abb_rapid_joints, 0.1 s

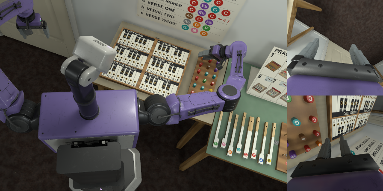R joints 139 87 22 67 -12 -85 1, 464 -573 123, 35 56 -75, 11 77 63, 29. L joints 151 25 16 97 -12 -74 40, 521 270 254, 0 0 -100, 0 100 0, 94. Torso joints 736. Base. Camera -269 -92 1290, 40 -11 -91, -8 -99 8
T_ROB_R: MoveAbsJ [138.7,87.4,22.1,66.7,-12.0,-85.1,1.3], vmax, fine, tool0;
T_ROB_R: g_MoveTo 28.9;
T_ROB_L: MoveAbsJ [151.4,24.6,16.0,96.8,-12.1,-74.3,40.3], vmax, fine, tool0;
T_ROB_L: g_MoveTo 94.0;
Set_torso [735.5];
Set_base [0.0,0.0,0.0];

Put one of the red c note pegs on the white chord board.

T_ROB_R: MoveAbsJ [130.9,79.1,19.2,58.0,-7.9,-81.2,-0.7], vmax, fine, tool0;
T_ROB_L: MoveAbsJ [151.2,24.6,16.0,96.6,-12.1,-74.3,40.2], vmax, fine, tool0;
